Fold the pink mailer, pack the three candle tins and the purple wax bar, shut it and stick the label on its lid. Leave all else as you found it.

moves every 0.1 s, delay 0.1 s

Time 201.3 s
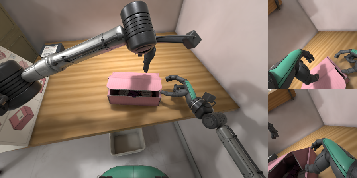C552 R538603333418530548545484588060t515509625i523584625m506584625r490540566l479539559e588598208 L514570332504599516481516403048t515485624i523421626m506422625r490460566l479461560e426556293 E500544

hold
R500500500501501501500
hold
hold
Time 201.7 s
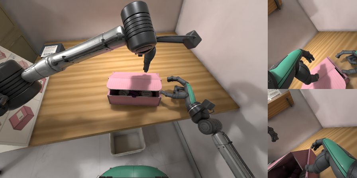C552 R538603333419523554551482584060t515509625i523584625m506584625r490540566l479539559e585599205 L514570332504599516481516403048t515485624i523421626m506422625r490460566l479461560e426556293 E500544

hold
hold
R499500499
L499499499
R499499499
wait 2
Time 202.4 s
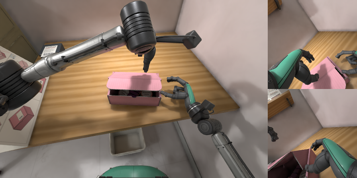C552 R538603333419524554551482584060t515509625i523584625m506584625r490540566l479539559e585599205 L513570332504599516481517403048t515485624i523421626m506422625r490460566l479461560e426556293 E500544

R496501492 L500502497
R491502486 L499504494
R485502491 L499505493
R482502502 L499504493501500500500
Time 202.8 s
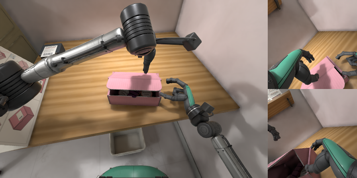C552 R537603330419524554551482584060t515509625i523584625m506584625r490540566l479539559e583598201 L513571331504599516481516403048t515485624i523421626m506422625r490460566l479461560e426556293 E500544

R484502510 L499505494
R488502513 L500505494
R493501515
R497501515
